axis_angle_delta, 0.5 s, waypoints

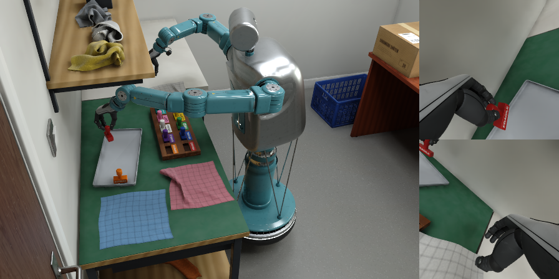R 511 -388 937, 0 0 -100, 100 -9 0, 44, tips 15 17 125, 22 76 125, 4 77 125. L 744 27 927, 6 -2 -100, -90 42 -6, 13, tips 16 -31 125, 21 -58 125, 4 -61 126. Base. Camera 660 1445 1901, -20 -77 -61, -97 25 1

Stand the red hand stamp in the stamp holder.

right position: 0.0 0.0 0.0; thumb: 0.0 0.0 0.0; index: 0.0 0.0 0.0; middle: 0.0 0.0 0.0
left position: -7.4 2.1 2.5; rotation: -0.06 0.09 -0.99 3.4; gripper: 0.0; thumb: 0.1 -2.0 -0.7; index: -0.1 1.2 -0.5; middle: 0.1 0.8 -0.4
